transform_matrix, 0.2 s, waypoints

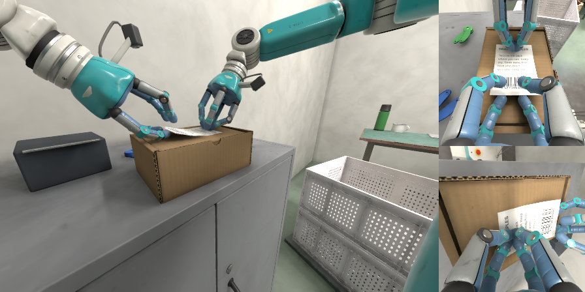R 423 -259 997, 0 57 -82, 71 58 40, 0, tips 0 -6 121, 6 0 123, 0 7 123, -5 0 122. L 426 -158 1010, 2 -79 -61, -70 -44 56, 26, tips 0 20 123, 20 0 123, 0 -20 123, -22 0 124. Base. Head -40 17. Camera 148 -60 1051, 73 -62 -30, -65 -76 0
right matrix: -0.709 0.705 -0.002 0.423 0.578 0.582 0.572 -0.259 0.405 0.404 -0.820 0.997; gripper: 0.000; thumb: 0.000 -0.006 0.121; index: 0.006 0.000 0.123; middle: 0.000 0.007 0.123; ring: -0.005 0.000 0.122
left matrix: 0.713 -0.700 0.020 0.426 -0.414 -0.445 -0.794 -0.158 0.565 0.558 -0.608 1.010; gripper: 0.026; thumb: 0.000 0.020 0.123; index: 0.020 0.000 0.123; middle: 0.000 -0.020 0.123; ring: -0.022 0.000 0.124
base: 0.000 0.000 0.000
head: -0.701 0.302

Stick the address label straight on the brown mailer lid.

right matrix: -0.707 0.707 -0.006 0.423 0.579 0.584 0.569 -0.260 0.406 0.399 -0.822 0.991; thumb: 0.000 0.001 0.117; index: -0.011 0.000 0.112; middle: 0.000 -0.010 0.113; ring: 0.010 0.000 0.113
left matrix: 0.714 -0.700 0.009 0.426 -0.424 -0.442 -0.790 -0.142 0.557 0.560 -0.613 1.025; thumb: 0.000 0.019 0.123; index: 0.019 0.000 0.123; middle: 0.000 -0.019 0.122; ring: -0.020 0.000 0.123
